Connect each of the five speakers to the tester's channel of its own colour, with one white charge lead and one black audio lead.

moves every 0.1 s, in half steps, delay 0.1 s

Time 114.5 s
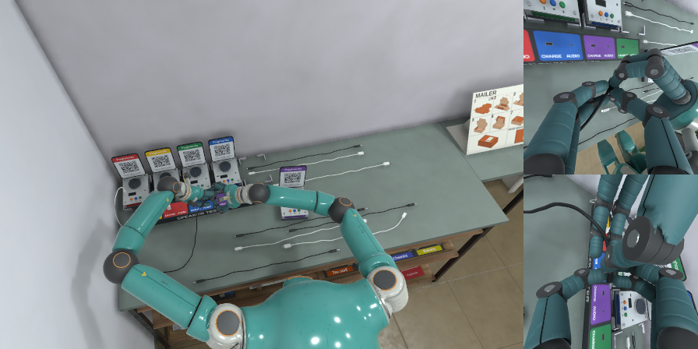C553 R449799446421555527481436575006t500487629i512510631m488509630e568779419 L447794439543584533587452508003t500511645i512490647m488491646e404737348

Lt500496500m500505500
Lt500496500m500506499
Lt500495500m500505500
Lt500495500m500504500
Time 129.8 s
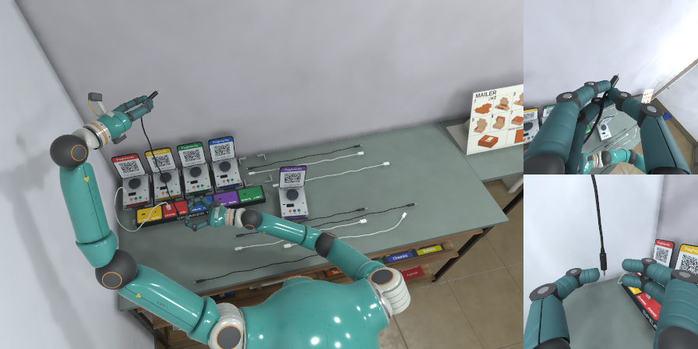C553 R429783421401498511511503599027t500477629i512522631m488522630e557808400 L426658424548520586582455465000t500504645i512492647m488499646e413708335

R486498502t500499500i500499500m500499500
R496500500t500502499i500498499m500498499
Rt500500501i500500501m500501501
Rt500501501m500500501
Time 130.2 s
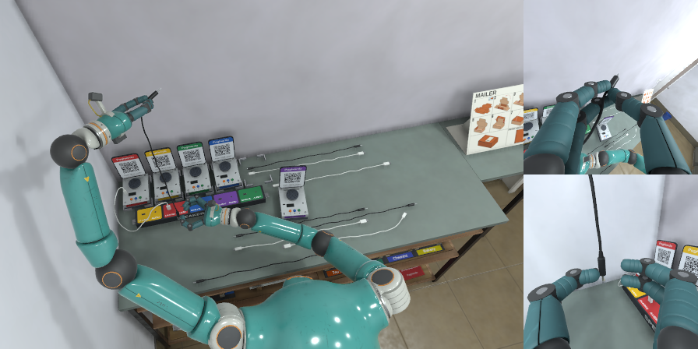C553 R426783421401498511511503599026t500477629i512520630m488520630e554806400 L426658424548520586582455465000t500504645i512492647m488499646e413708335

Rt500501501
Rt500501500
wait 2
R490500494500500502500
R482500489
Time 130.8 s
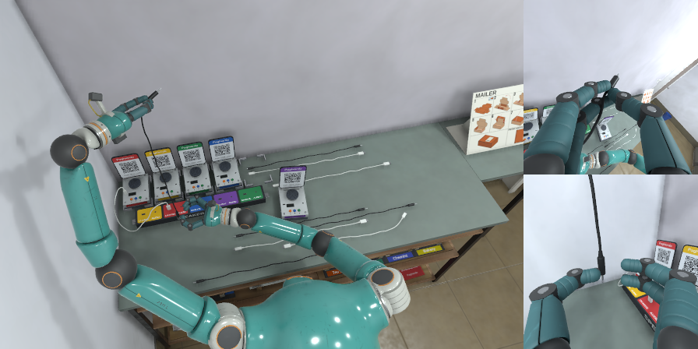C553 R426783421401498511511504599025t500478630i512521631m488520631e554806400 L426658424548520586582455465000t500504645i512492647m488499646e413708335

R486500492500500502500
hold
hold
hold
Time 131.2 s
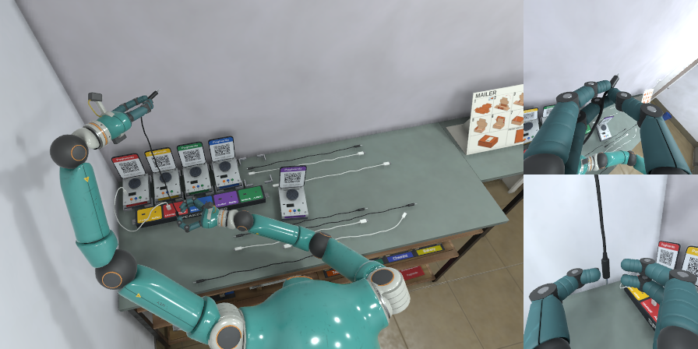C553 R424783420401496511511504599025t500478630i512521631m488520631e552806398 L426658424548520586582455465000t500504645i512492647m488499646e413708335

hold
hold
hold
R490500494
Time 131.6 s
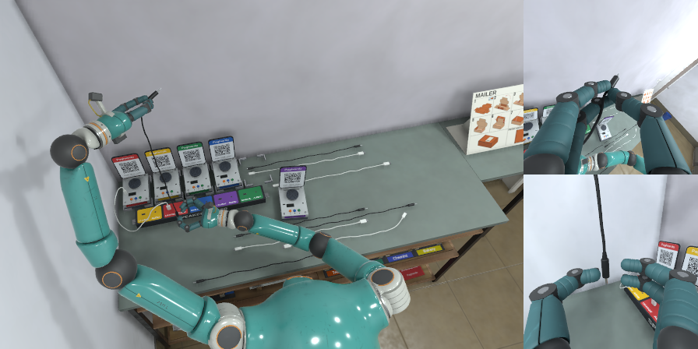C553 R424783420401496511511504599025t500478630i512521631m488520631e552806398 L426658424548520586582455465000t500504645i512492647m488499646e413708335

R480500489498500498500
R484500492
hold
hold
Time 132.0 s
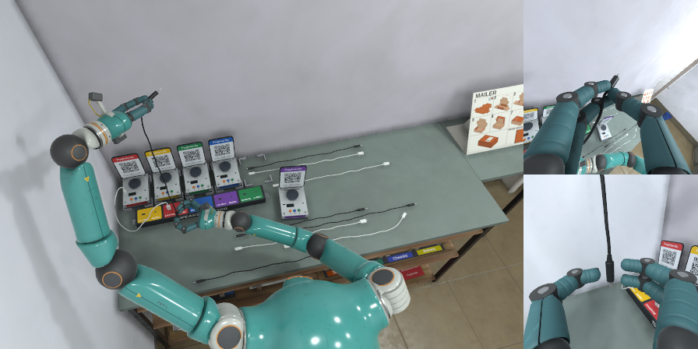C553 R421783418401497511511504599025t500478630i512521631m488520631e549806397 L426658424548520586582455465000t500504645i512492647m488499646e413708335

hold
hold
hold
R500500498500500502500
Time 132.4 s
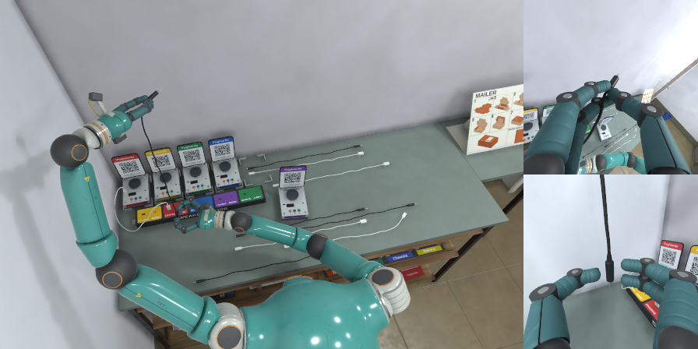C553 R421784418401497511511505599025t500478630i512521631m488520631e550806397 L426658424548520586582455465000t500504645i512492647m488499646e413708335

R498500498500500504500t500504500i500495500m500496500
R498500498t500505500m500495500
Ri500494500m500495500
Rt500503500i500494500m500495500
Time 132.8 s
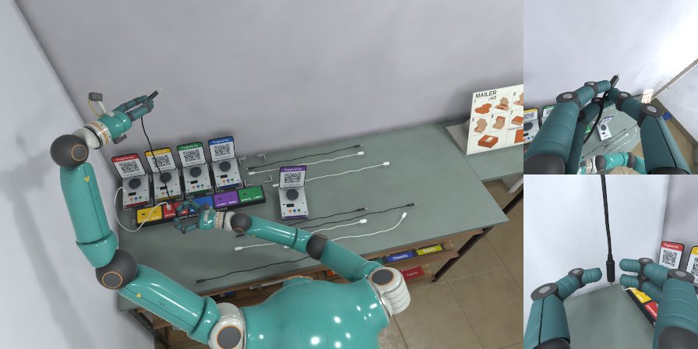C553 R421784418401495511511505599020t500481630i512518631m488518631e549806397 L426658424548520586582455465000t500504645i512492647m488499646e413708335

Rt500503500i500494500m500495500
Rt500503500i500494500m500495500
Rt500503500i500494500m500495500
Rt500504500i500494500m500495500
